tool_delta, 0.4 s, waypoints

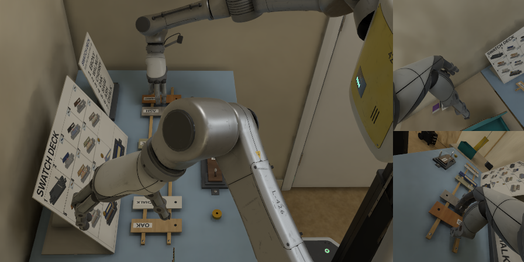R -100 1042 1161, 0 100 -3, 3 -3 -100, 52, tips 13 17 134, 26 85 135, 7 84 136, -11 43 71. L -97 596 388, 0 100 0, 100 0 2, 104, tips 9 10 133, 25 -112 135, 6 -113 135, -11 -113 131. Base. Camera 1076, 2 73 69, 100 -2 0

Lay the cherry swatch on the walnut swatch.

R500500517500500500486t502507500i499492500m500493499r500500501 L500499500500500500500 B500500500
